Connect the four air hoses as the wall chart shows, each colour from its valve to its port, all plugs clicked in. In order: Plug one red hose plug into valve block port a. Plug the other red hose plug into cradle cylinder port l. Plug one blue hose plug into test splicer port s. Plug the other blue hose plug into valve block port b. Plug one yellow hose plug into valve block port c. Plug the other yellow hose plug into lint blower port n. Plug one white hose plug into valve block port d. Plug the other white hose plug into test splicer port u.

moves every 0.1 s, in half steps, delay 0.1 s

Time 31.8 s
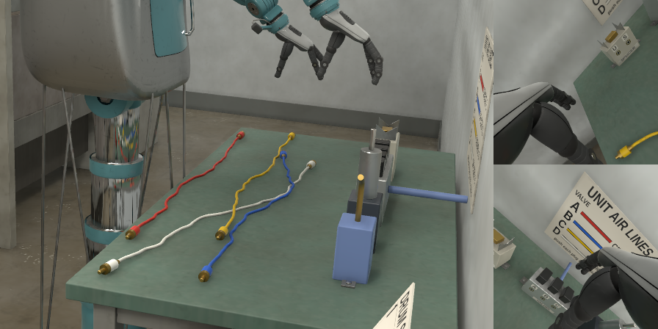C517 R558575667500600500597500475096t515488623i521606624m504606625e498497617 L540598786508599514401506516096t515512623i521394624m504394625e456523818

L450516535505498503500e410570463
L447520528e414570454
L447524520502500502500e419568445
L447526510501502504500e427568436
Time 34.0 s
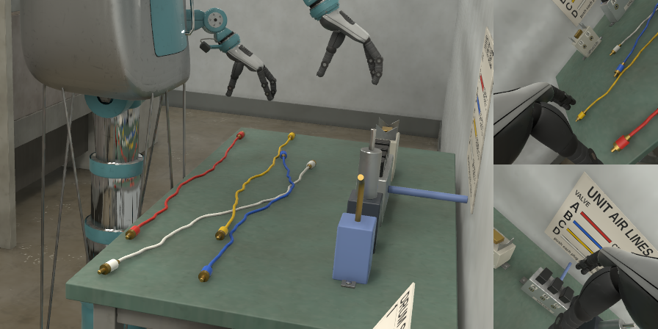C517 R558575667500600500597500475096t515488623i521606624m504606625e498497617 L508614785506599511403503524096t515512623i521394624m504394625e413562773

R489508522505494503500e502516498
R483512533507492504500e501524496
R477516542511490504500e502530498
R473514552515486507500e501538494
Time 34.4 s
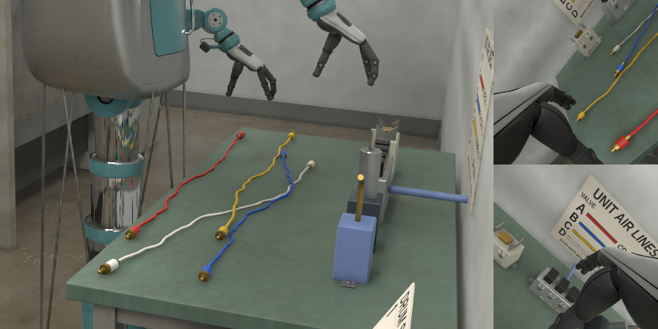C517 R556577672498600503598502478096t515488623i521606624m504606625e499500617 L508614785506599511403503524096t515512623i521394624m504394625e413562773

R467512561519484508500e500546492
R464512568521484506500e499550496
R463506572525484505500e495556493
R460500576528484504500e493564494
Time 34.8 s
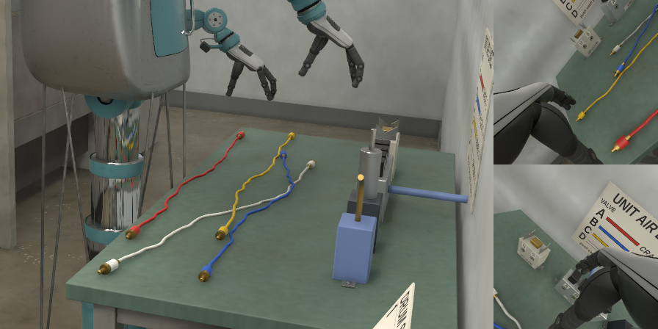C517 R549580685493599516599509489096t515488623i521606624m504606625e499509616 L508614785506599511403503524096t515512623i521394624m504394625e413562773

R460490574532484504500e489572494
R464484568534486503500e484576491
R470478559535488501500e479578492
R475472550537492499500e473582494
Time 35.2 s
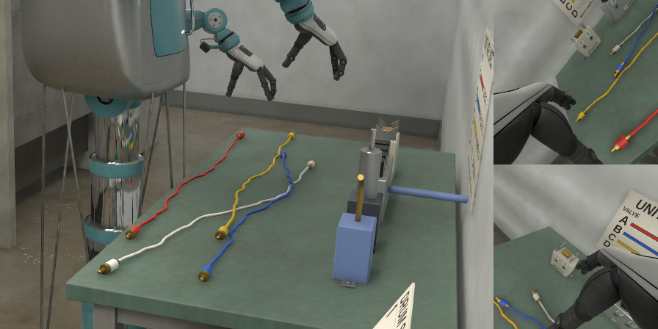C517 R541578701487592536599513503096t515488623i521606624m504606625e496523614 L508614785506599511403503524096t515512623i521394624m504394625e413562773

R480470539537494499500e465588493
R485474523535496497500e456590493
R488480508533500497500e448592493
R491486492531504496500e438590495
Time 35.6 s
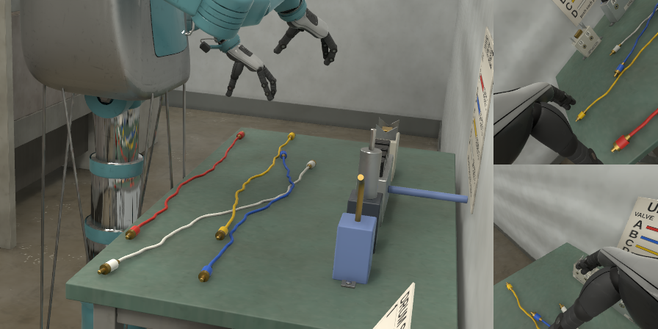C517 R536571710485581557599510511096t515488623i521606624m504606625e489541613 L508614785506599511403503524096t515512623i521394624m504394625e413562773

R493496476529506496500e427588495
R493506464526508495500e419586496
R494516452522510494500e413582498
R494526438516514493500e404574499
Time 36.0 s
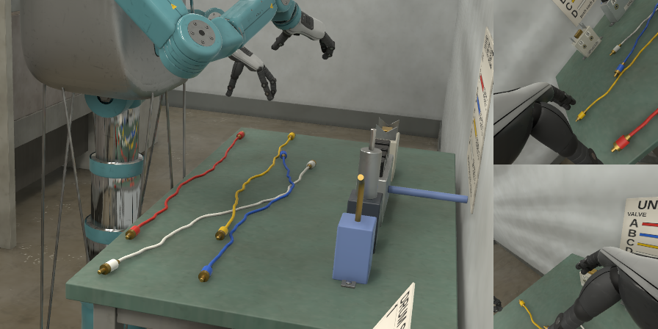C517 R535569707490567574599505509096t515488623i521606624m504606625e475560612 L508614785506599511403503524096t515512623i521394624m504394625e413562773

R491536425511518494500e398564501
R487548414505522495500e391556502
R481558404499524496500e387548503
R473566394493524494500e383538503
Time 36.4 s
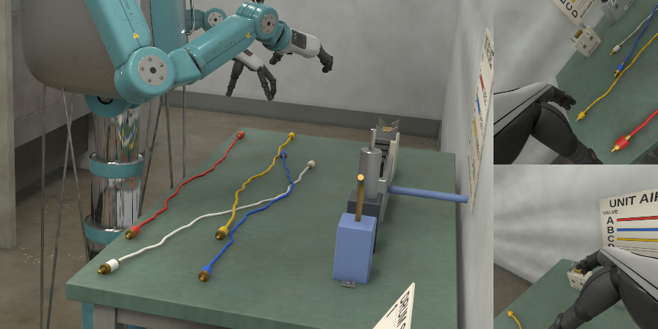C517 R533576691503560580600500497096t515488623i521606624m504606625e453574612 L508614785506599511403503524096t515512623i521394624m504394625e413562773

R464570388488524498500e381528504
R453574382484524501500e381516504
R442574382477522501500e383506505
R430574382473520503500e385496505
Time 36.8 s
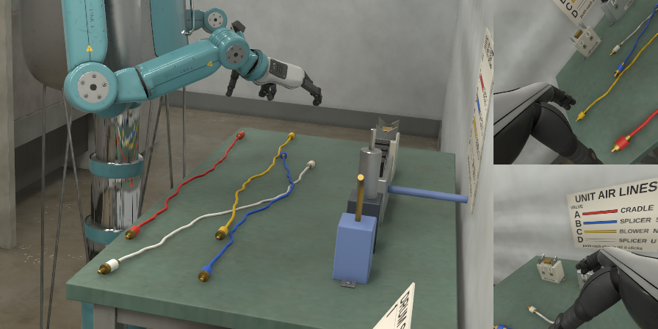C517 R527591667518566573598497479096t515488623i521606624m504606625e428580612 L508614785506599511403503524096t515512623i521394624m504394625e413562773

R422570384468518506500e389486504
R413564384466516507500e393478503
R408554389463512509500e399472504
R405546395463508511500e407466503
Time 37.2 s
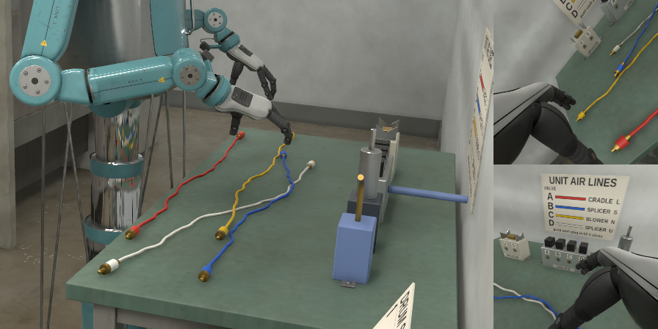C517 R510606641524581554594494467096t515488623i521606624m504606625e404577613 L508614785506599511403503524096t515512623i521394624m504394625e413562773

R404536401463506511500e414462503
R404528409463504513500e422458500
R409520416465500513500e431458500
R416510424467498514500e439456500
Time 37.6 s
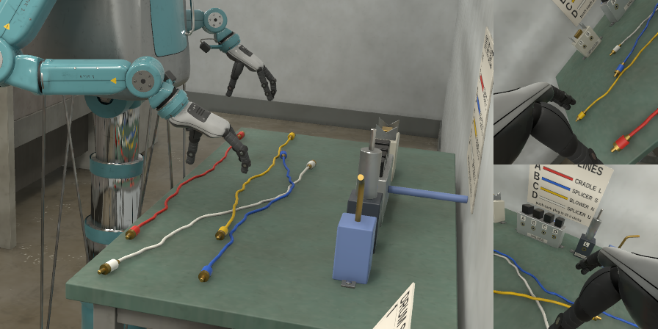C517 R490615619519594529593492465096t515488623i521606624m504606625e385569613 L508614785506599511403503524096t515512623i521394624m504394625e413562773

R422504431469496514500e447458499
R429500438471496514500e453458499
R437496446473496513500e459462500
R446494454477496512500e465466499
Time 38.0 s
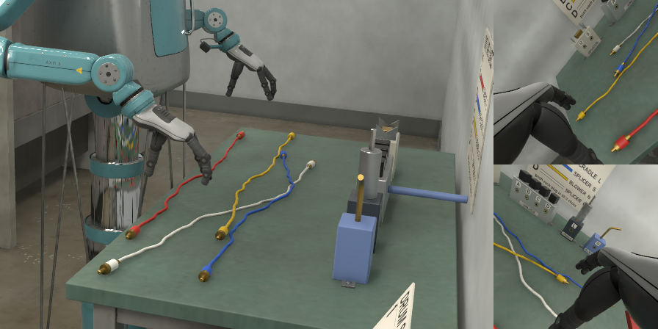C517 R472616603509599507595493469096t515488623i521606624m504606625e373560612 L508614785506599511403503524096t515512623i521394624m504394625e413562773

R453492462482494511500e472470498
R461492470484496509500e478474500
R472492478487496505500e484480501
R481496484491496504500
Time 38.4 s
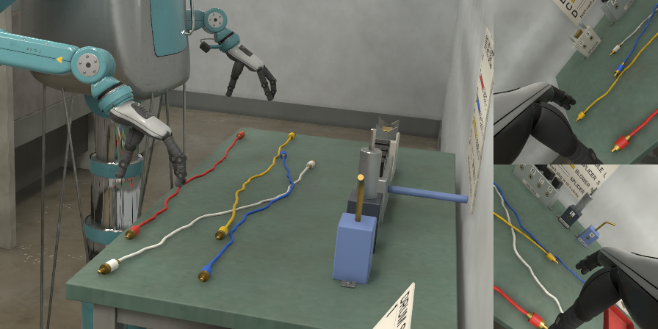C517 R462615594502600492596496473096t515488623i521606624m504606625e367553612 L508614785506599511403503524096t515512623i521394624m504394625e413562773

R488498489493498503500
hold
hold
hold
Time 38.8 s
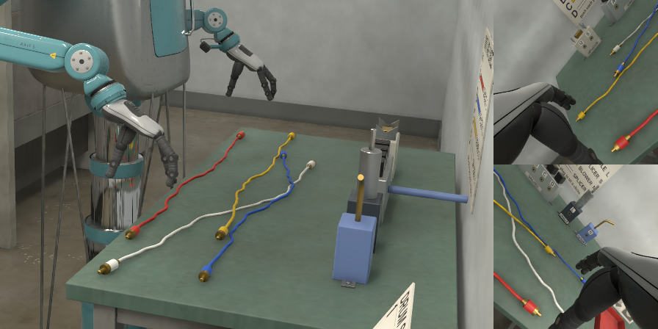C517 R458614591500599487597496475096t515488623i521606624m504606625e365551612 L508614785506599511403503524096t515512623i521394624m504394625e413562773

R500520500t500504501i500496501m500496500 L500520500500502500500t500496501i500504501m500504500e500494510
R500542500t500510501i500490501m500490500 L500544500t500490501i500510501m500510500e501490516
R500562500t500511501i500488501m500488500 L500562500t500489501i500512501m500512500e506498509
R500568500t500512500i500488500m500488500 L500570500498500498500t500488500i500512500m500512500e511510498
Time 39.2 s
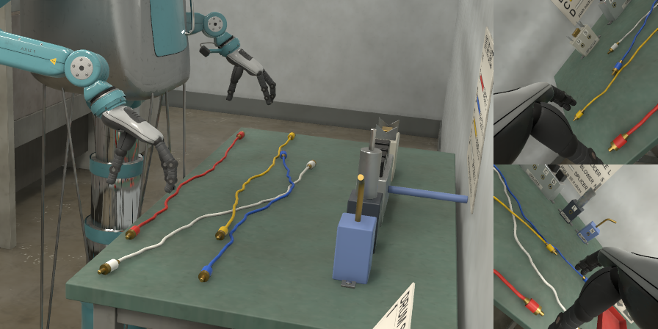C517 R459618591500599487597496475095t515492624i521601625m504602625e366552613 L508618785506599511403503525095t515508624i521399625m504398625e413561775

R500562500t500512500i500489500m500488500 L500562500t500488500i500511500m500512500
R500546502502500500500t500512500i500489500m500488500 L500546500t500488500i500511500m500512500
R500526502t500514500i500488500m500488500 L500524500t500487500i500512500m500512500
Rt500512500i500489500m500488500 L500508500t500488500i500511500m500512500
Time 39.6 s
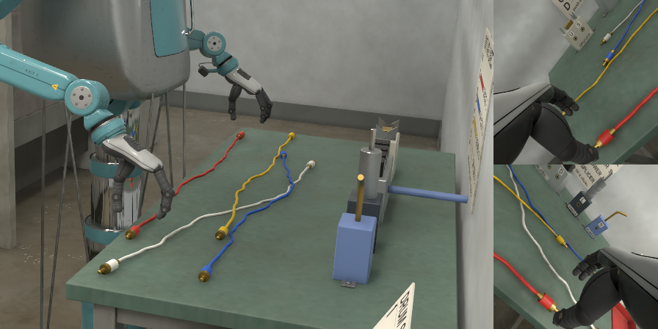C517 R459631591500599487597497475065t515507624i521586626m504587625e369557615 L508631785507599510403504525065t515493624i521414626m504413625e415563775

Rt500511500i500488500m500488500 Lt500489500i500512500m500512500
Rt500509500i500489500m500488500 Lt500490500i500511500m500512500
Rt500508500i500494500m500495500 Lt500492500i500506500m500505500
Rt500502500i500496500m500495500 Lt500497500i500504500m500505500
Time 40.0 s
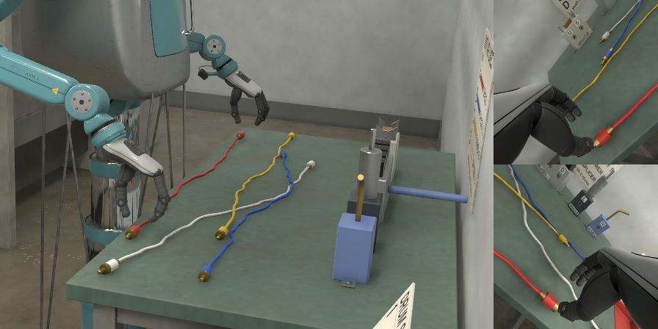C517 R459632591500599488597497475037t515520624i521572626m504573625e369557615 L508632785507599510403504525037t515480624i521428626m504428625e415564775

Rt500503500m500498500 Lt500497500m500502500
R498504502t500503499i500496499m500497499 L496504497t500495499i500506499m500503499
R490516510t500501500i500499500m500499500 L487516495t500500499i500501500m500501500e494490509
R485528515t500501500 L477528491502502502500t500499500e491484514
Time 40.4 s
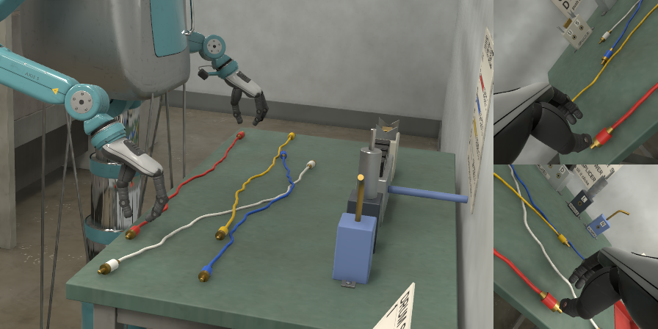C517 R459632591500599488597497475028t515525624i521568625m504568625e369557615 L508632785507599510403504525028t515475624i521433625m504432625e415564774

R485536515 L477536493
R489538512498500500500 L483538494
R494534507 L493534496
R498524502 L498524500
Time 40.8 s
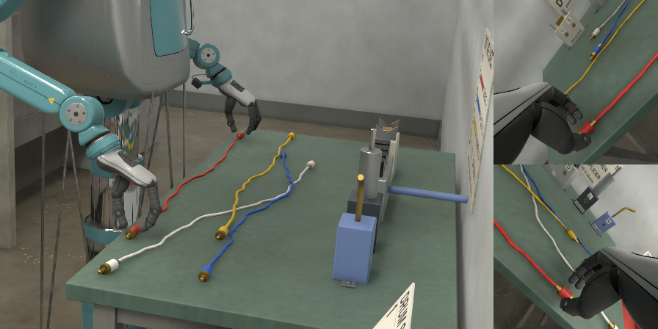C517 R456639594500599487597497475027t515525624i521568626m504568625e370558619 L504639783506599511403503526027t515474624i521433626m504432625e414562776

R500512500 L500512500
hold
hold
Rt500504500i500495500m500495500 Lt500496500i500505500m500505500
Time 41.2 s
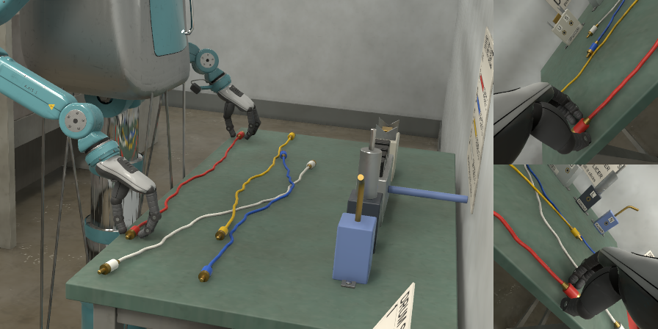C517 R455641595500599487597497475027t515526624i521568626m504568625e371559620 L504642783506599511403503526026t515474624i521433626m504432625e415562776

Ri500494500 L500504500i500506500
R500504498i500494500m500495500 Li500506500m500505500
Rt501505500i500495500m500495500 Lt500495500i500505500m500505500
R500506498t501505500 Lt500495500
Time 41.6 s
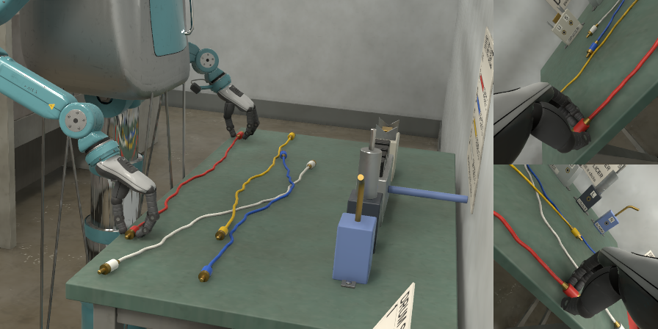C517 R455641595500599487597497475020t514527624i521562626m504563625e371559620 L503642783506599511403503526020t515472624i521438626m504437625e415562776

Rt501505500 Lt500495500
Rt501506500 Lt501498500
R503502496500500502500t501502499i500497499 L503500496t501490497i500507497m500503498
R513484495500500508500t502511497i500491497m500496498 L512482490503500505500t502482494i499513495m500506497
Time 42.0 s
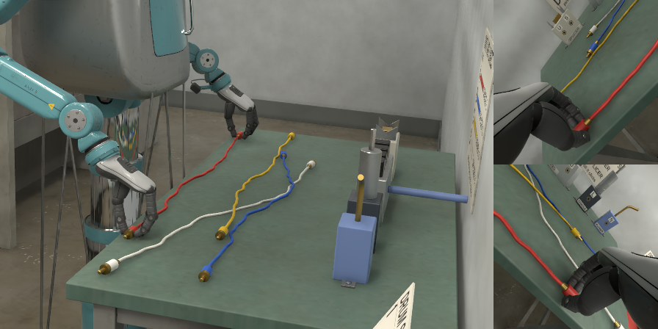C517 R455641595500599487597497475015t514530625i521560626m504560626e371559620 L504642783506599511403503526016t515470625i521440626m504440626e415562776

R529460490499500514500t502519494i499486495m500493497 L526460485508500512500t502480493i499514495m500507497e512514492
R542436484498498520500t502520494m500493497 L537436477512500519500t502482494i499512496m500506498e527518499
R553422482499498526500t501514496i499491497m500495498 L549422469514500521500t502484495i500511496
R561416482499498526500 L555416462514502521500t501487496i500510497m500505498
